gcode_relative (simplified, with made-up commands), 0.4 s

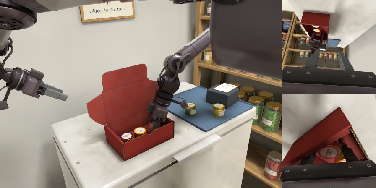R 464 36 883, 18 29 -94, -85 52 0, 66. L 550 342 1096, -1 -81 -59, 100 0 -2, 50. Base. Camera -151 459 1363, 78 -48 -40, -55 -84 -6

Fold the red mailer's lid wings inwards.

T1 G91 G1 X-3.0 Y-0.4 Z40.2 A0.2 B0.0 C0.3 S66.3
T2 G91 G1 X-0.7 Y-5.3 Z-3.2
